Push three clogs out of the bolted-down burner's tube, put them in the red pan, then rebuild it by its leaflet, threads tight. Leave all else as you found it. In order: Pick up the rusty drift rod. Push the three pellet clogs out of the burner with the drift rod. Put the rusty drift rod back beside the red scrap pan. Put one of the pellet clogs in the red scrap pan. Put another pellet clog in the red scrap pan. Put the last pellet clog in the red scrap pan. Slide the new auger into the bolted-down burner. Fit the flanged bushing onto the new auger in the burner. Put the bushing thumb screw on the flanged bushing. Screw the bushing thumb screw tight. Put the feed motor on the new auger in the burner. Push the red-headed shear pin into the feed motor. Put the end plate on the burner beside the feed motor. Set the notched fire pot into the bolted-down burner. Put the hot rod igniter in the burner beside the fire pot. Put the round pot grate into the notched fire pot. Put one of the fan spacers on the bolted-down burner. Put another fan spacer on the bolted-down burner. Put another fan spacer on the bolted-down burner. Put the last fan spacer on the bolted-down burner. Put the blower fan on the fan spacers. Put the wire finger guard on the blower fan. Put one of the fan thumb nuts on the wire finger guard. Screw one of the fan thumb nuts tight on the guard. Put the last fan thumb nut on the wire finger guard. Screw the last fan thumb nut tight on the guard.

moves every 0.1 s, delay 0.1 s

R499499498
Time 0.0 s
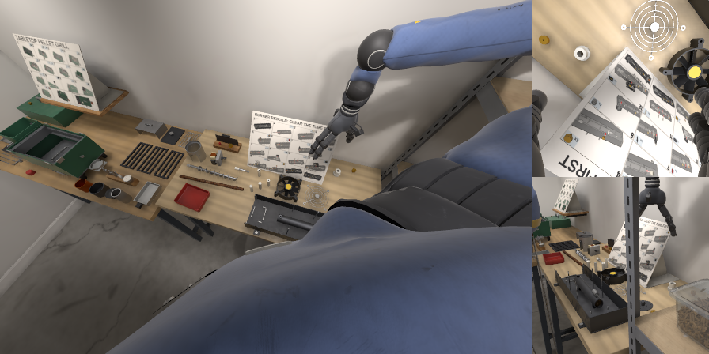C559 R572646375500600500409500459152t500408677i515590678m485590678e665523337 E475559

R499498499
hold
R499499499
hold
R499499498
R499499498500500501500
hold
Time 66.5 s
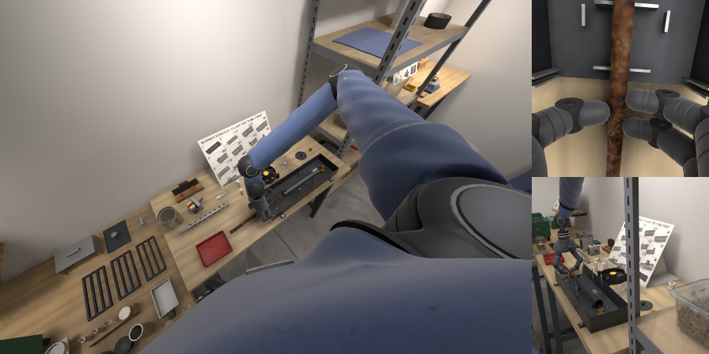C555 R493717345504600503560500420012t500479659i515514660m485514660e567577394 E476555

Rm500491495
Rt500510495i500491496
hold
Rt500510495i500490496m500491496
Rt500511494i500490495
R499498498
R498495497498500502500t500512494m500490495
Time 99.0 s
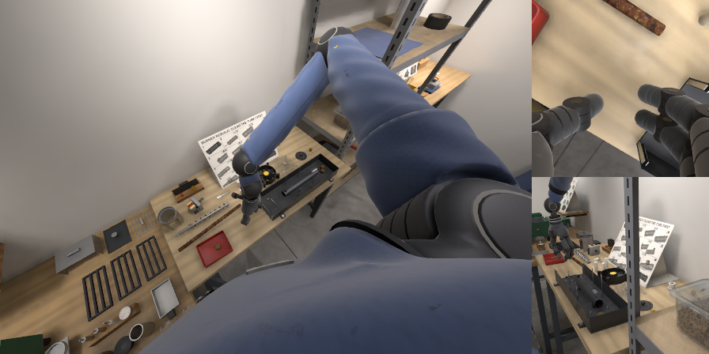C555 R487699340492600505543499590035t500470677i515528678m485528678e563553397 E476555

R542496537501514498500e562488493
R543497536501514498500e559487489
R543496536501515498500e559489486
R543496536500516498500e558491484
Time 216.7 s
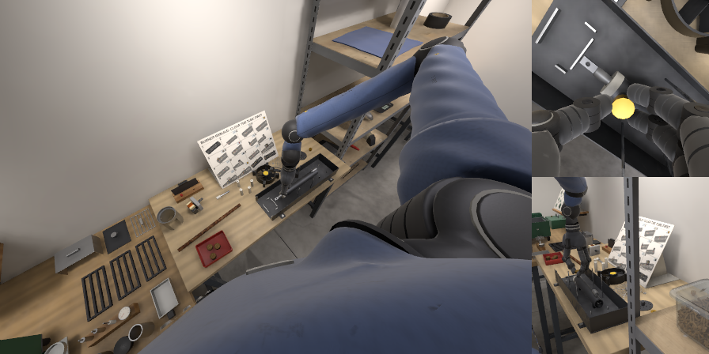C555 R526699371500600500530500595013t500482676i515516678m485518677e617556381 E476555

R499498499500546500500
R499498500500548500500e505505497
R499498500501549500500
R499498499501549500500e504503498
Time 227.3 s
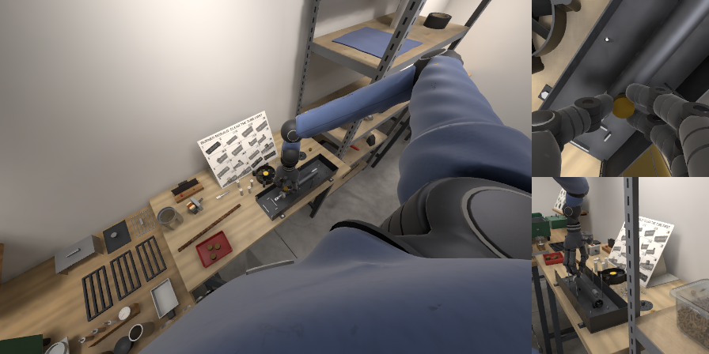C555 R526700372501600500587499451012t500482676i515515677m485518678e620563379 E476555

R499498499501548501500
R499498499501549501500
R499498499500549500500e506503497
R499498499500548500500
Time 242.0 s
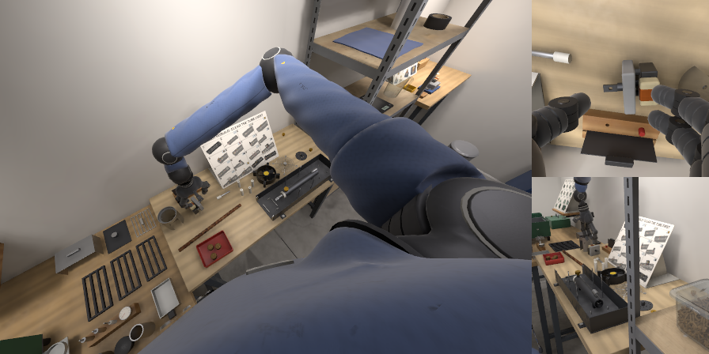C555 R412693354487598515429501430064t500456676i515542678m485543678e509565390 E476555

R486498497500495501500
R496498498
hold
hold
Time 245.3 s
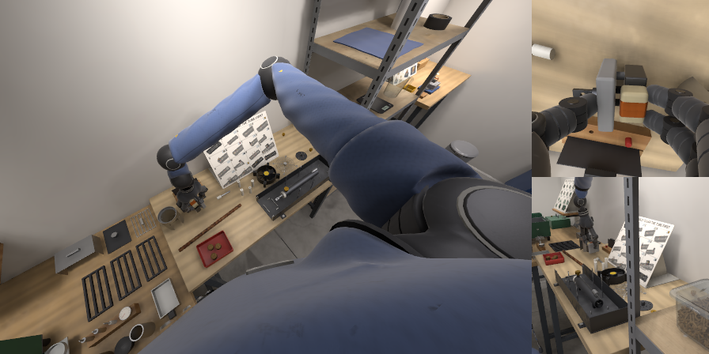C555 R418699353484598515433500426046t500467676i515535678m485536678e515568391 E476555

R556486501500503500500e546488512
R556489500500503499500e547493510
R556489500500504499500e549494508
R556488500500504499500e552490508
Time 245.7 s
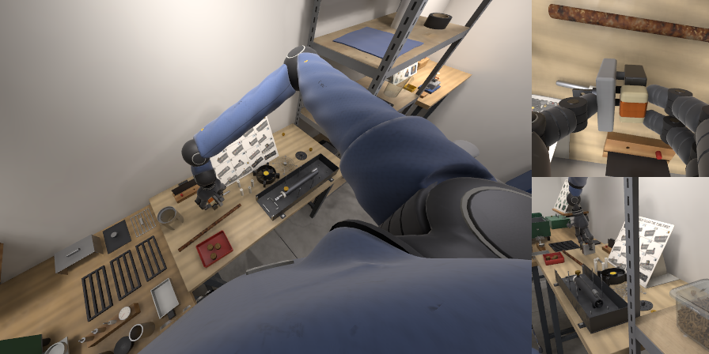C555 R441694353485598516429500430046t500467676i515535678m485536678e535564396 E476555

R556488500500503499500e553488506
R556488500500503499500e556490504
R556489500500504499500
R555489500500504500500e559490498
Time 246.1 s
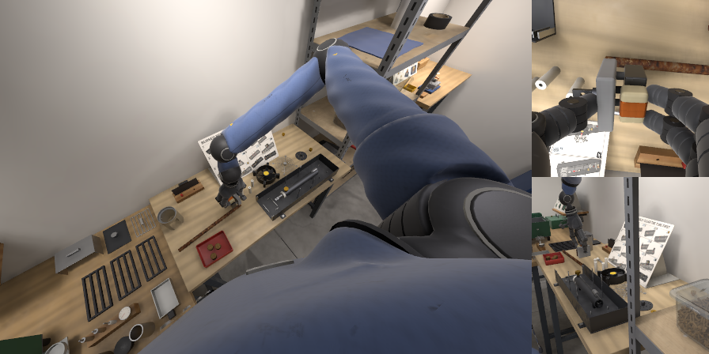C555 R466691354486598517425500434046t500467676i515535678m485536678e558561397 E476555

R556488500500503500500e563488495
R556488501500503499500e565490492
R556488500499504499500e568492487
R555488500500504499500
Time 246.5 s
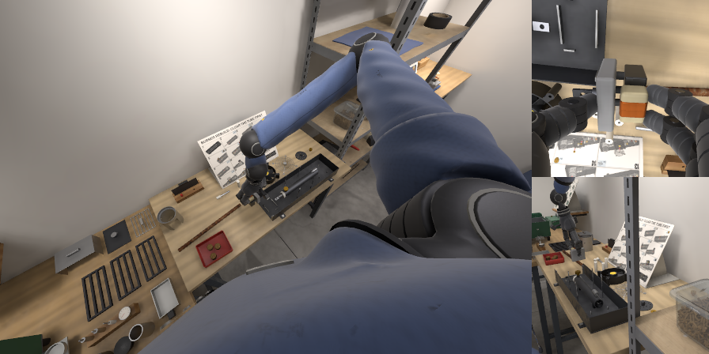C555 R490687355486598517422500437046t500467676i515535678m485536678e584556393 E476555

R553492500500503499500
R537505500500502499500e549504483
R519521499e527514490
R505526499e510518495
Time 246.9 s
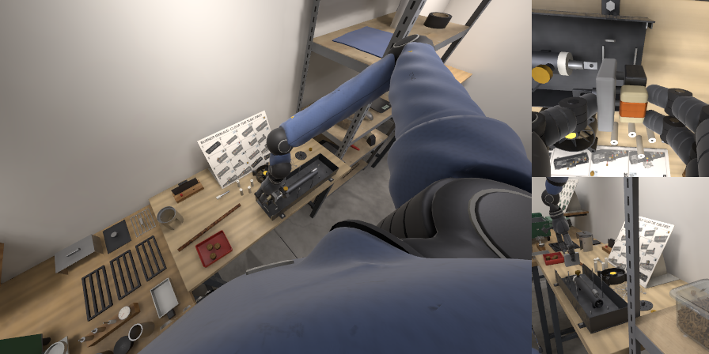C555 R506690356487598517420500440046t500467676i515535678m485535678e602559388 E476555

R500521499e507516496
R499510499e506508497
R500501498e507502497
Re507500497
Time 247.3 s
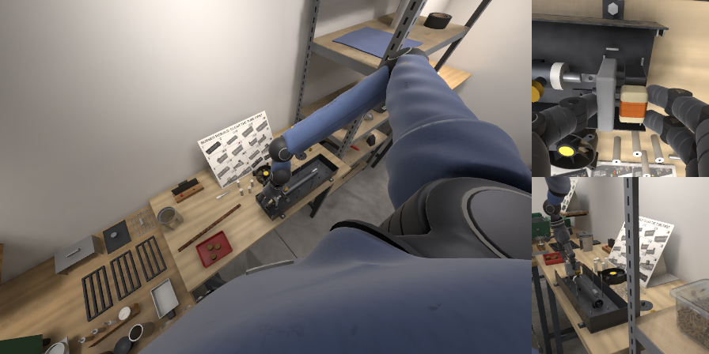C555 R507697355488598517420501440046t500467676i515535678m485536678e603563387 E476555

hold
R500498498
R500504499495500501500
R501510500491501502500
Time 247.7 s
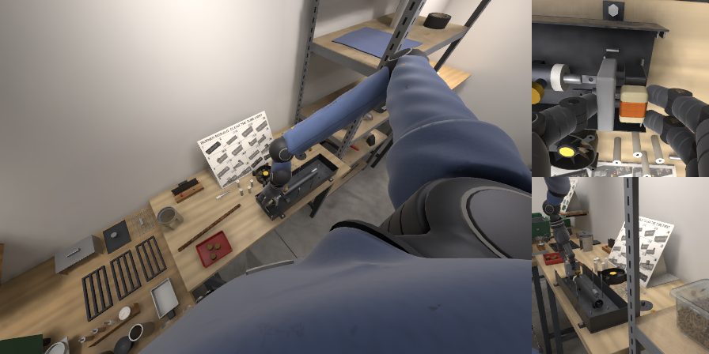C555 R507698355487598514420499440046t500467676i515535678m485536678e605564386 E476555

R501510501493501502500
R501507500496500501500
R499503499
R499500500
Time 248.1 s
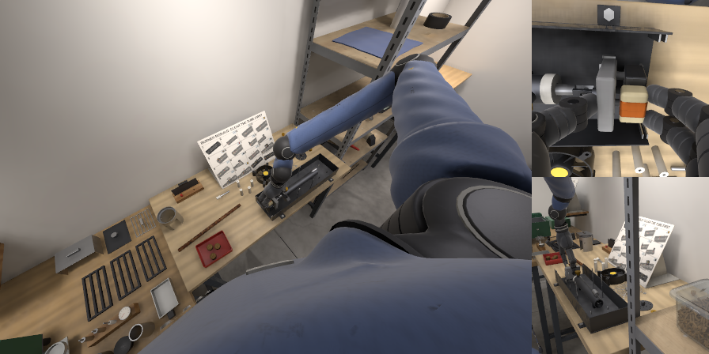C555 R507703356486599507420493441046t500467676i515535678m485535678e609566384 E476555

R500498500
R501498501
R501498501e504497498
R500498501e504497499
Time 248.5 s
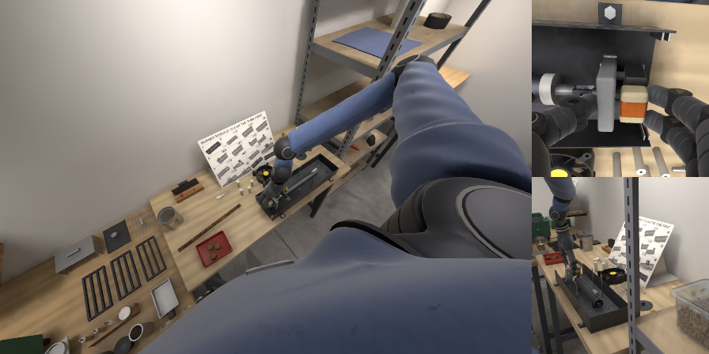C555 R507703357486599507420493441046t500467676i515535678m485536678e609566384 E476555

Re504499498
Ri500481495
hold
hold
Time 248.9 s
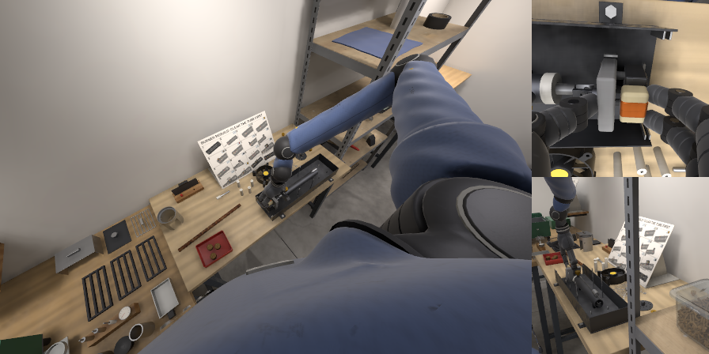C555 R507704357486599507420493441046t500467676i515536678m485536678e609566384 E476555

hold
R500499498502500500500
R499500496504500499500
R499501495505500499500
R499502495504500499500
R499502495503500499500
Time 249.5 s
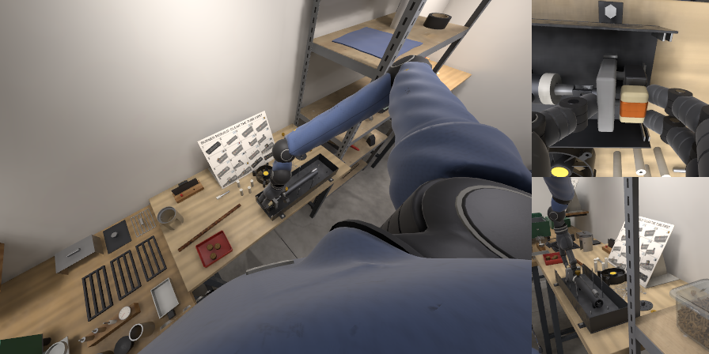C555 R507705356487598512420497441046t500467676i515535678m485536678e606568385 E476555

R499501496503500499500
hold
R499499498
hold
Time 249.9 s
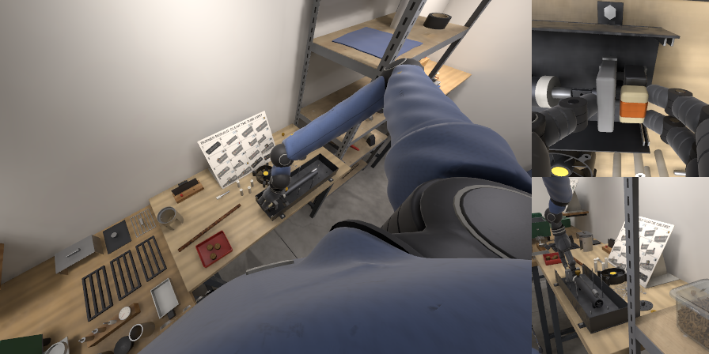C555 R507706355488598515420499441046t500467676i515535678m485536678e604570386 E476555

hold
R500497499
hold
hold
R499497498
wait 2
R500497499
hold
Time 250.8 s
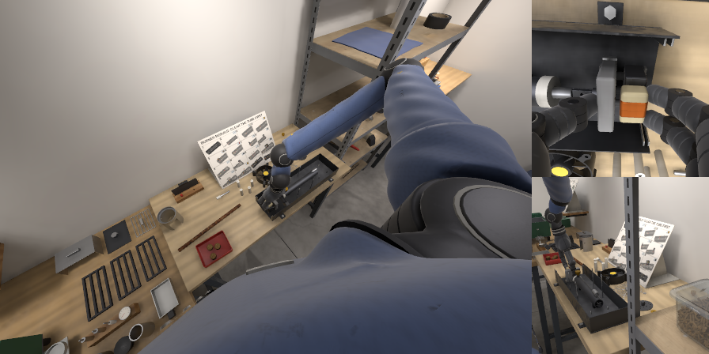C555 R507706355488598515420499440046t500467676i515535678m485536678e604569386 E476555

R500499499t500515496i500486497m500488498
Rt500504499i500496499m500497499
Rt500499500i500501500m500501500
Rt500498500i500502500m500502500
Rt500497500i500503500m500503500
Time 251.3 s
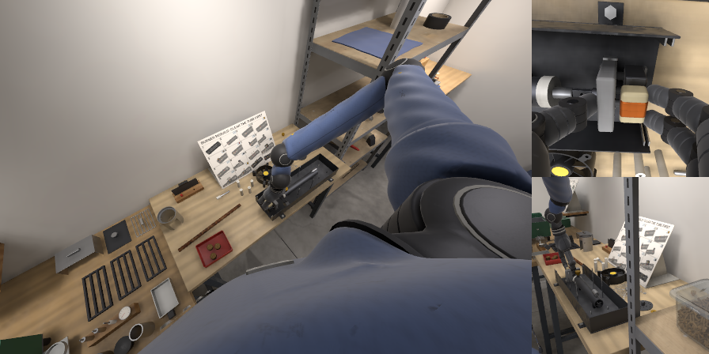C555 R507706356488598515420499441050t500465676i515537678m485538678e604570386 E476555

Rt500495500i500504500m500504500
Rt500492500i500505500m500506500
R499498498t500494500i500503500m500503500
Rm500501500
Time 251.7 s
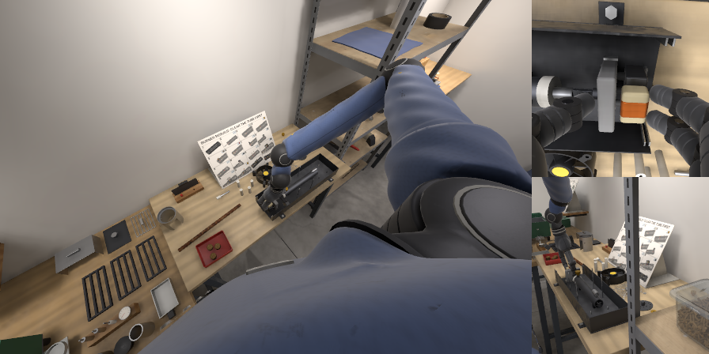C555 R507706356488598515420499441061t500458676i515542678m485542678e604570386 E476555

hold
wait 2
R499492498
R499483498
R499474498
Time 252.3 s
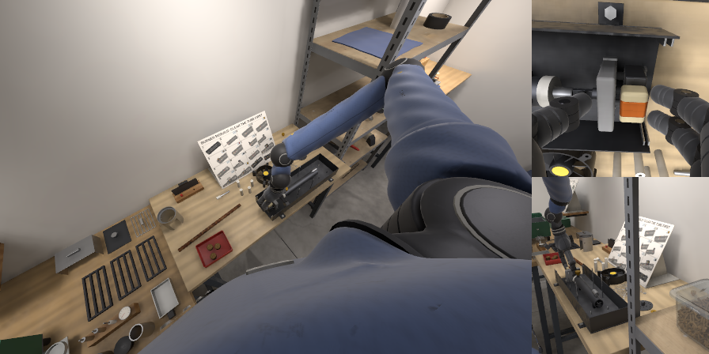C555 R507704355488598515420499440062t500457676i515542678m485542678e604568386 E476555

R499471499
R499474499e504482500
R500480499e501484500
R499489498e502491500
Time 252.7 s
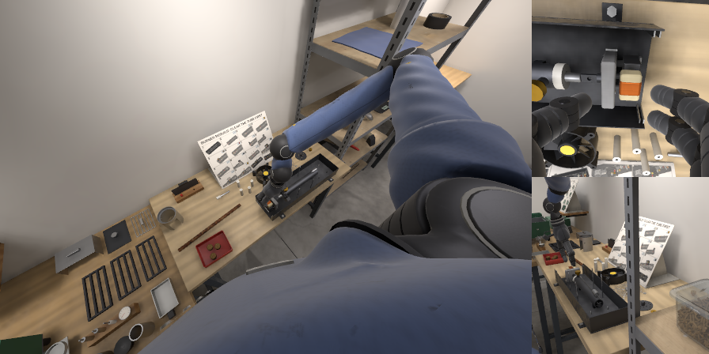C555 R507693355487598515420499441062t500457676i515542678m485542678e605560387 E476555

R499496499e504499498
hold
hold
hold
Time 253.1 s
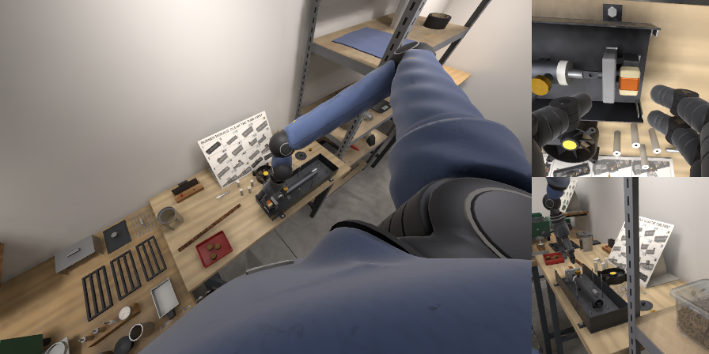C555 R507692355488598515420499440062t500457676i515542678m485542678e605560387 E476555

Rt500492503i500507502m500507502
Rt500478505i500522504m500521504
Rt500460503i500539502m500538502
Rt500462499i500539499m500539499
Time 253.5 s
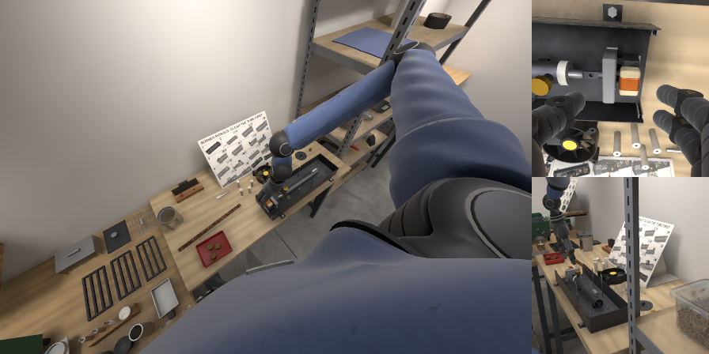C555 R507692355488598515420499440102t500437681i515561682m485561682e604560387 E476555

Rt500474496i500525497m500525497
Rt500486496i500515496m500515496
Rm500507498
hold
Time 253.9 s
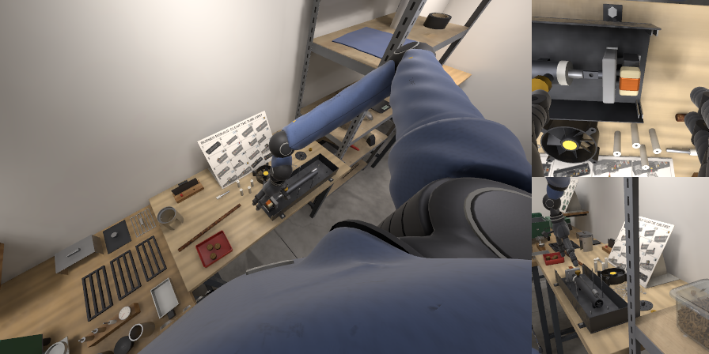C555 R507692355488598515420499440152t500409677i515589679m485589678e604560387 E476555

R497498499t500503500i500497500m500496500
R488499500t500512500i500488500m500488500
R476501501500499499500i500488500m500488500
R466502501499499498500t500510499i500490499m500490499
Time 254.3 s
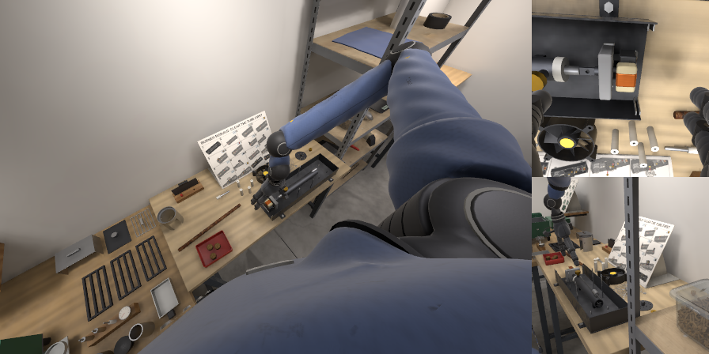C555 R502692356488598515420499440139t500418677i515580679m485580679e598560389 E476555

R461502502t500507499i500490499m500489499e457501513
R460502503499499499500t500506500i500489500m500489500e458501510
R461502502499499499500t500506500i500488500m500488500e460501509
R461502502499499499500t500507500i500487500m500487500
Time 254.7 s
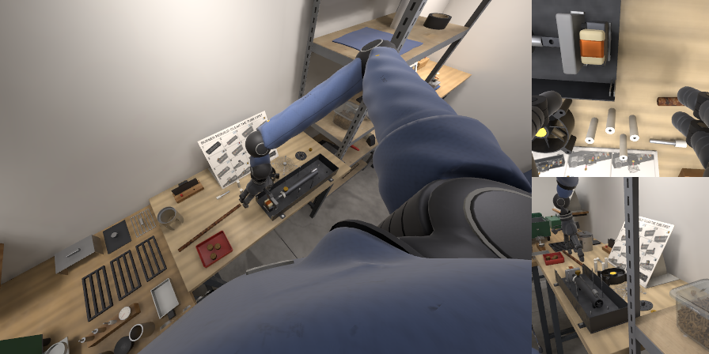C555 R486693357490599513421500439119t500426677i515568678m485567678e578561395 E476555

R461501503499499499500t500507500i500488500m500488500
R460501503498499499500t500508500i500488500m500488500
R460502502t500508500i500488500m500488500e462502502
R460503502499499499500t500509499i500488497m500488496
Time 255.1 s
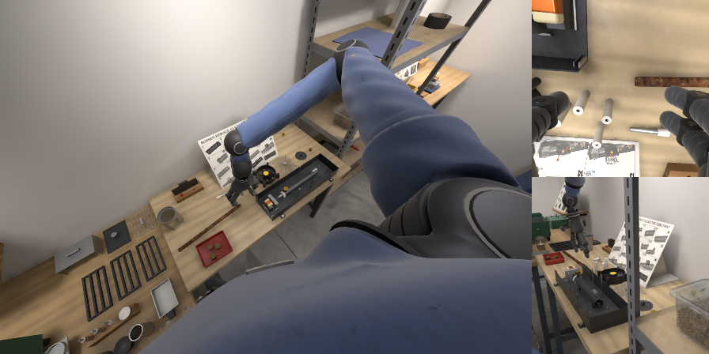C555 R469695359492599510421500438095t500435677i515553678m485553678e560562397 E476555

R460502503499499499500t500509500i500488492m500488491
R461502503499499499500t500510500i500488487m500487485
R461502502499499499500t500510500i500487485m500488486
R461502502t500510498i500489489m500489490e465504497
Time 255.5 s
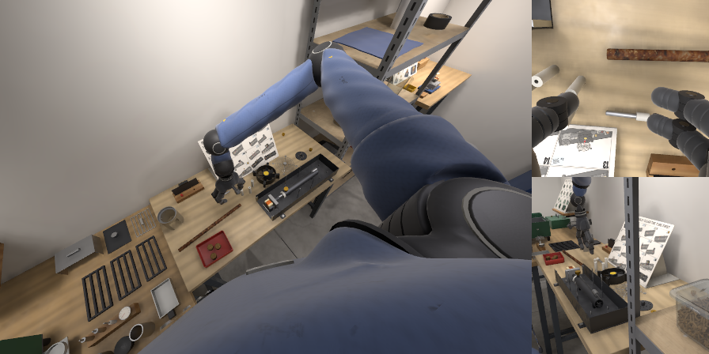C555 R452696361494599508422500437067t500447677i515537666m485536664e544564397 E476555

R460502503499500499500t500512491i500490495m500490496e465501497
R460502503499499499500t500512486i500491498m500491499
R460502502499499499500t500512485m500495500
R460502502499499499500t500511490i500495500m500495500
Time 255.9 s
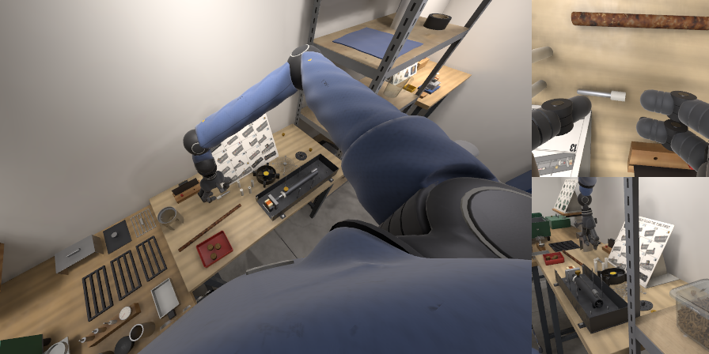C555 R436698362495600506423500436041t500462664i515526660m485525660e528565395 E476555

R460501503t500508495i500495500m500495500
R461502503499499499500t500507498e465505491
R461502503t500505500i500497500e464503490
R460502502499499499500t500506500e465504489
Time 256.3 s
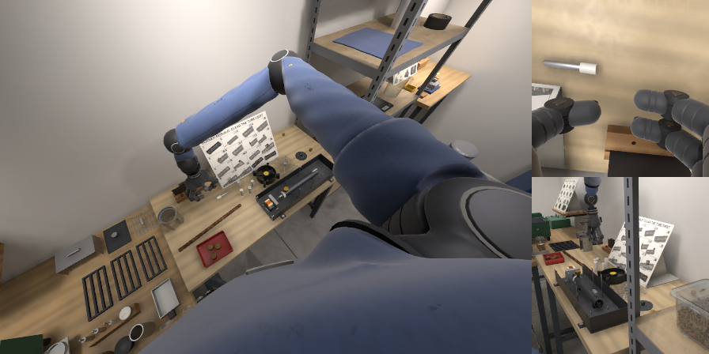C555 R419699364497600504424500435027t500471658i515521660m485521660e513566391 E476555

R461502502t500506500e466506488
R460502503499500499500t500505500e467505487
R460502503t500501499i500499499m500499499
R460502503499499500500t500502499i500497499m500497499
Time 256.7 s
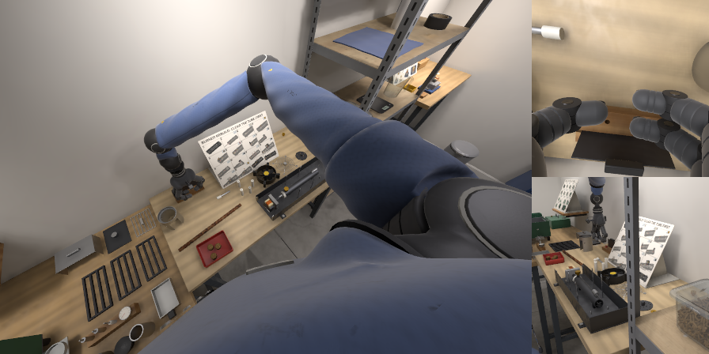C555 R402700366499600502424501435021t500477659i515521660m485521660e498568385 E476555

R461502502499499499500t500500499i500499500m500499500
R467501502t500502500i500498500m500498500
R474501501500499500500t500501501i500501501m500502501
R486500500
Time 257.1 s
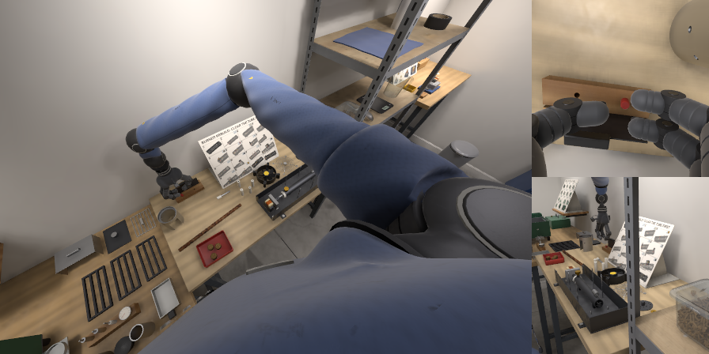C555 R388702368500600500425500434018t500478658i515519660m485519660e486570379 E476555

hold
Ri500501500
hold
R500500499
